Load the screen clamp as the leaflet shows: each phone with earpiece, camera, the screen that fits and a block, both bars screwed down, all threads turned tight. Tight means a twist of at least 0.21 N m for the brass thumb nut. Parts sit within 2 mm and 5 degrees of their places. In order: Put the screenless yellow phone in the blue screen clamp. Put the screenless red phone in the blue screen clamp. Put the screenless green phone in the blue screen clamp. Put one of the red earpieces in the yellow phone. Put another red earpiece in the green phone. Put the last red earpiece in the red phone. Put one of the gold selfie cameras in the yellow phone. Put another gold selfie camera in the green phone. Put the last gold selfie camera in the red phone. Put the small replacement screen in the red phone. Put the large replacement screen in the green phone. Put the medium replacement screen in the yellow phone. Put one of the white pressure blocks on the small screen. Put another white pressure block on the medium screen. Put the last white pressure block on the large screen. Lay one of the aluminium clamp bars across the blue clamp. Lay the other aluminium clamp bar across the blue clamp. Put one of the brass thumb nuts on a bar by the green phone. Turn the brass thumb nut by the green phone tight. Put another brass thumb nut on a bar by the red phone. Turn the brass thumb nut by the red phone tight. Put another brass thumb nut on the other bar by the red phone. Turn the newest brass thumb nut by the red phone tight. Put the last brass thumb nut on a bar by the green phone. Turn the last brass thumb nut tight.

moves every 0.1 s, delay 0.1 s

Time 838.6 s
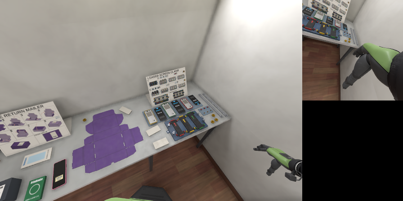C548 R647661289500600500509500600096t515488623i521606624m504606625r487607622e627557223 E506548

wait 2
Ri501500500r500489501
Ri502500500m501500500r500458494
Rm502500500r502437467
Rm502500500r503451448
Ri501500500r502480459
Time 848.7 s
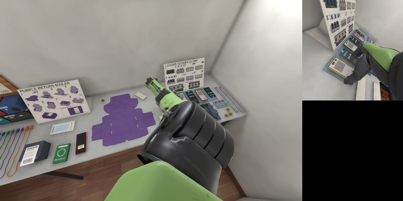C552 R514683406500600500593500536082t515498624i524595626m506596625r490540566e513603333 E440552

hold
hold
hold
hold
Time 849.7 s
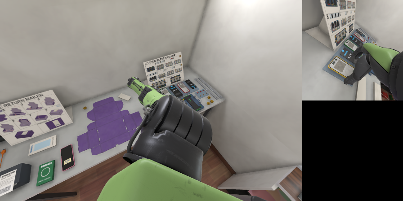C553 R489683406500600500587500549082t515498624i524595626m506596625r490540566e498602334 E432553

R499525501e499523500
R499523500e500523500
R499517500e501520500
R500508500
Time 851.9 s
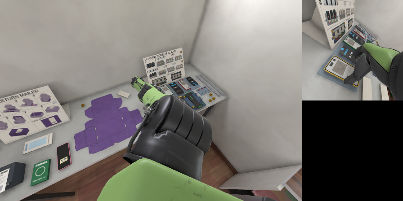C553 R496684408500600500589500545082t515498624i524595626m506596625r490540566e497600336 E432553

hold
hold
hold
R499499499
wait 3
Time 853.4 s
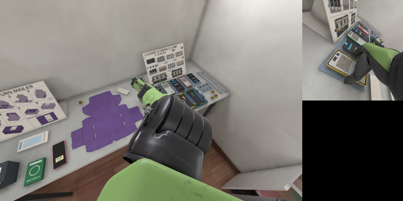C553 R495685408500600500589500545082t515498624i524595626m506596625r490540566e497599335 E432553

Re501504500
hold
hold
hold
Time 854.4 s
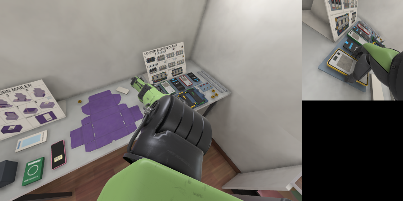C553 R495684408500600500589500545072t515504625i524591625m506591625r490540566e497601335 E432553

Rt501519499i499490501m500490499r500500497
Rt501520499i499490500m500489499r500500497
Rt501521499i499489500m500488499r500500497
Rr500500497
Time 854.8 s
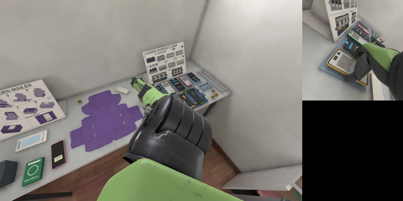C553 R495684408500600500589500545067t515506625i523588626m506588625r490541563e497601335 E432553

Rr500500497
Rr500501497
hold
Ri500490500r500501497
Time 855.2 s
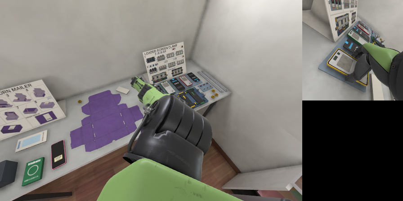C553 R495684408500600500589500545067t515506625i523588626m506588625r490541559e497601335 E432553

R500496500e500496500
R500489500e500489500
R500480500r500501499e500481500
R500473499e501477500
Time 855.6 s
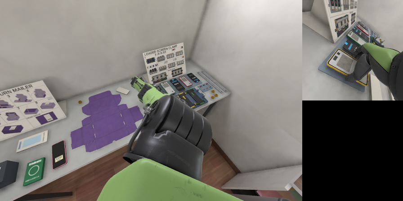C553 R495684408500600500589500545067t515506625i524588626m506588625r490542556e497602335 E432553

R500468499e502476500
R501470499e502477500
R501473499e501476500
R501476498e500477500
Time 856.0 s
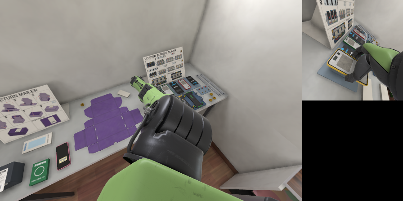C553 R495682408501600500590499545067t515506625i524588626m506588625r490543556e498602336 E432553

R500478498e499476500
R500483498e497477500
R500491499
hold
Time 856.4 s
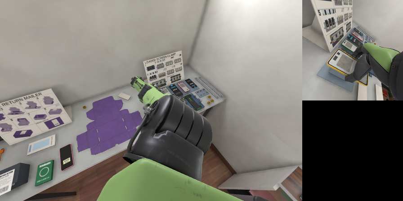C553 R495684408500600500589500545067t515506625i524588626m506588625r490543556e498602335 E432553

hold
hold
hold
hold
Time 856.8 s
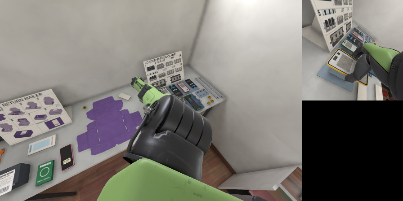C553 R496684408500600500589500545067t515506625i524588626m506588625r490543556e497601335 E432553

B493500492
B479500475
R503499499 B463501456
R508498499 B451503441
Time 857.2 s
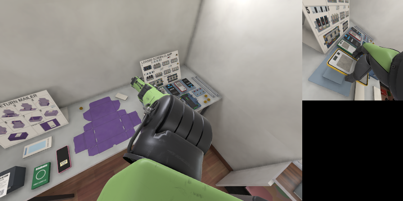C553 R497684408501600500589499545067t515506625i524588626m506588625r490543556e497600335 E432553

B445503434
B444503435
B450503442
B461502453
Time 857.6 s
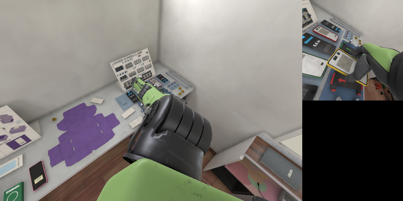C553 R495684408500600500589500545067t515506625i524588626m506588625r490543556e490600336 E432553

B476501472
R496500500
R495500500
hold
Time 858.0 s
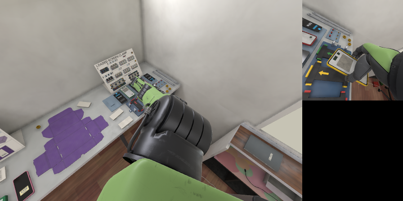C553 R495684408500600500589500545067t515506625i524588626m506588625r490543556e496600336 E432553

hold
hold
hold
hold
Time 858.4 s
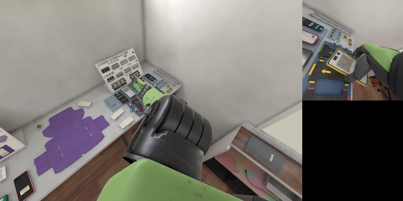C553 R495684408500600500589500545067t515506625i524588626m506588625r490543556e497601335 E432553

R498500500
hold
hold
R497498502500496500500
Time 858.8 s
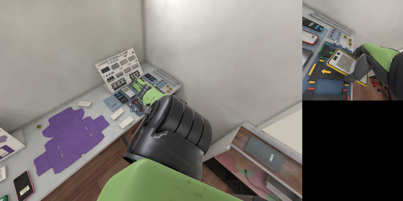C553 R496684408500600500589500545067t515506625i524588626m506588625r490543556e498601335 E432553

R493497504500491500500
R489497507500487500500
R487497509500485500500
R488496508500486501500
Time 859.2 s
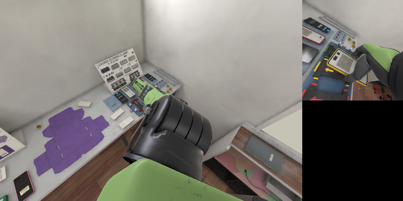C553 R492683410500600500583500556067t515506625i524588626m506588625r490543556e499602335 E432553

R491496506500489500500
R494498504500493500500
R496499502500496500500
R497499502501498500500
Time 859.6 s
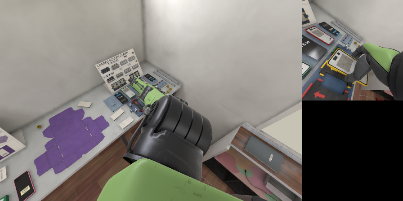C553 R489683412499600500574501568067t515506625i524588626m506588625r490543556e500602335 E432553

hold
hold
hold
hold
R497496500500500499500
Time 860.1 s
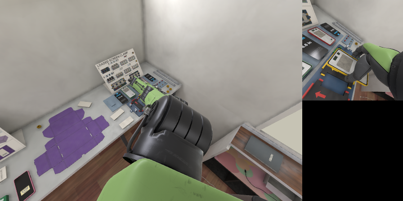C553 R488683413499600500573500569067t515506625i524588626m506588625r490543556e500602335 E432553

R495492501499500499500
R496493501
R498497500500500499500
hold
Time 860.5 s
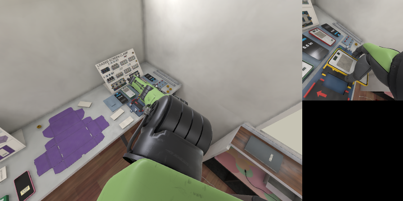C553 R487681413500600499573500569067t515506625i524588626m506588625r490543556e500602335 E432553

hold
hold
Re501503500
R499504500e501507500
R500511500e500513500
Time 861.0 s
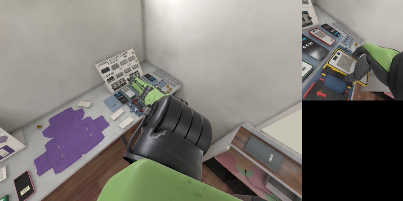C553 R487681413500600500573500569067t515506625i524588626m506588625r490543556e500602335 E432553

R500519500e499517500
R499525500e497521500
R499528501e497523500
R499526501e498523500
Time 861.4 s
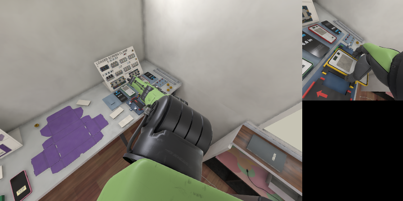C553 R487681413500600500573500569067t515506625i524588626m506588625r490543556e500602335 E432553

R499524500e500523500
R499523500e500523500
R500524500e500523500
R500522500e501523500
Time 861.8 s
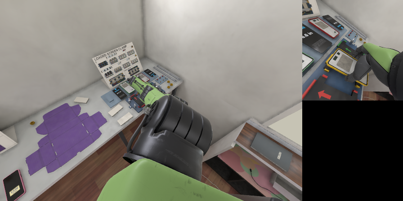C553 R487682413500600500572500569067t515506625i524588626m506588625r490543556e500602335 E432553

R499516500e503522500
hold
R500501500
hold
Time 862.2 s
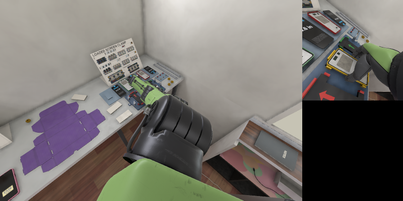C553 R487680413501600500573500569067t515506625i524588626m506588625r490543556e500602335 E432553

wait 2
Rt501512500i499495500m500494500
Rt500501500i500499500m500499500
Rt500499500i500501500m500501500
Rt500498500i500503500m500503500
Rt500497500i500504500m500504500
Rt500497500
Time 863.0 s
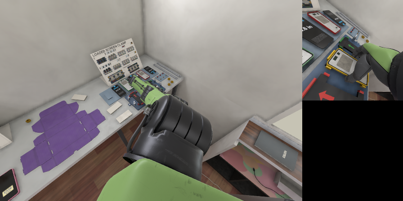C553 R487680413501600500573500569071t515504625i524590626m506590626r490543556e500602335 E432553

Ri500501500r500499502
Rr500499505
Rt500499500r500499505
Ri500501500r500499506
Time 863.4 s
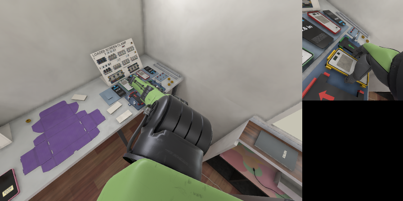C553 R487680413501600500573500569077t515501625i524593626m506593626r490542558e500602335 E432553

Rr500499505
Rr500499504
hold
hold
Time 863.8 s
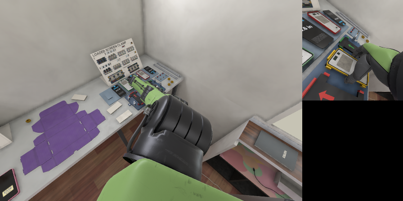C553 R487680413501600500573500569078t515500625i524593626m506593626r490540565e500602335 E432553

R500498500
R500492500e500492500
R500483500e499483500
R500477500e500477500
R500476499e501478500
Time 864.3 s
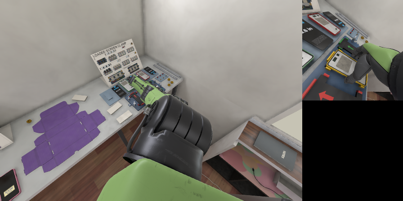C553 R487680413501600500573500569078t515500625i524593626m506593626r490540566e500602335 E432553

R500480499e500479500
R500488499e499486500
R500497500
R500501500
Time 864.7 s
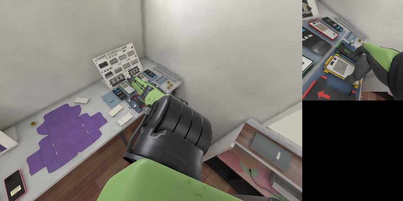C553 R487680413501600500573500569078t515500625i524593626m506593626r490540566e500602335 E432553

hold
hold
hold
B503500504
B512500514
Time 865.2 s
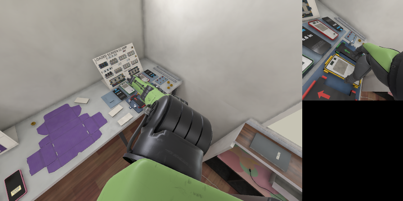C553 R487680413500600500573500569078t515500625i524593626m506593626r490540566e500602335 E432553

B524501528
R495500500 B537501539
R494501500 B547502547
R496501500 B555502558
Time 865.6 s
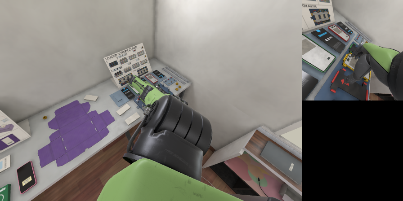C553 R486680413500600500573500569078t515500625i524593626m506593626r490540566e499602335 E432553

B561503568
R499499499 B565504574
R498499499 B567504577
B565504575
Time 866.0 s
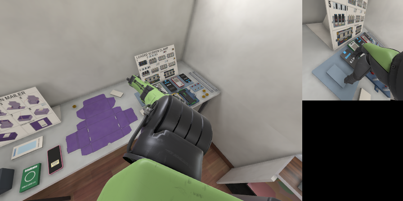C553 R486680413500600500573500569078t515500625i524593626m506593626r490540566e499602335 E432553

B561503571
B555503565
B547502556
B537501544
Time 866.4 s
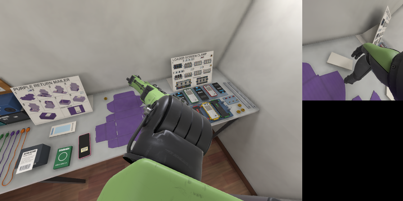C553 R487681413501600499573500569078t515500625i524593626m506593626r490540566e501602334 E432553

R502499499 B525501529
R504499500 B512500515
B499500509
R505499500 B485500516
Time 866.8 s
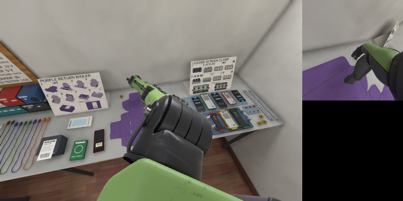C553 R488680413501600500573499569078t515500625i524593626m506593626r490540566e502602334 E432553

R501499499 B471499531
B458498546
B448497555
B440496560
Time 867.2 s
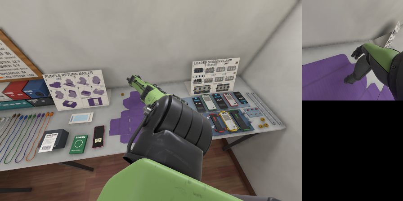C553 R487680413501600500573500569078t515500625i524593626m506593626r490540566e501602334 E432553

R501499499 B435496564
B433496565
B435496563
R499501501 B439496560
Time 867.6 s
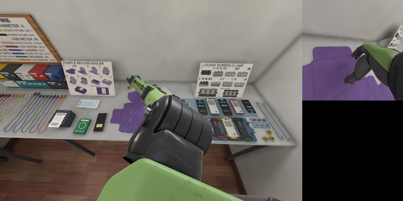C553 R487680413501600500573500569078t515500625i524593626m506593626r490540566e500602335 E432553

B446497552
R499501501 B456497542
R500501501 B468498530
B481499516
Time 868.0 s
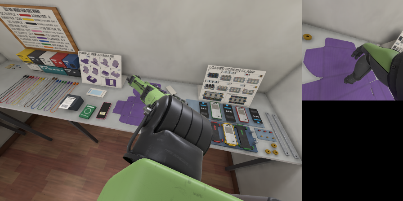C553 R486680413500600500573500569078t515500625i524593626m506593626r490540566e500602335 E432553

R500502502 B492499500
B492499487
B484499472
R502499500 B473500456
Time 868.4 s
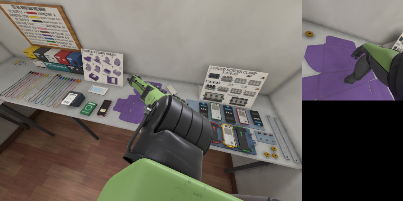C553 R488680413501600500573500569078t515500625i524593626m506593626r490540566e501602335 E432553

R506498499 B465501440
B458502430
R502499500 B453502424
B452503421
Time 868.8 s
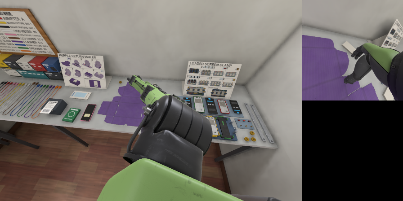C553 R488680413501600500573500569078t515500625i524593626m506593626r490540566e500602335 E432553

B452503420
R501500499 B455503424
R500500499 B459503433
B466502443
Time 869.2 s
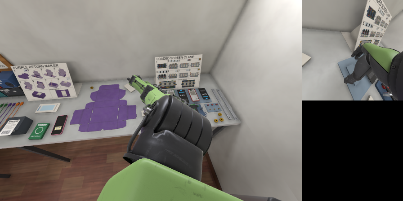C553 R487680413501600500573500569078t515500625i524593626m506593626r490540566e500602335 E432553

R497499499 B474501458
B484501474
R496500499 B494501487
B505500489
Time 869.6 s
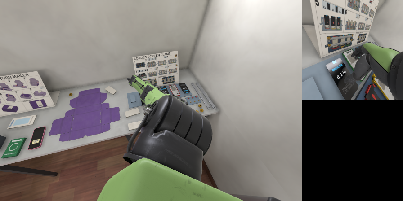C553 R487680413500600500573500569078t515500625i524593626m506593626r490540566e499602335 E432553

B515500478
B524500461
R500501501 B531499448
R501501501 B536498435
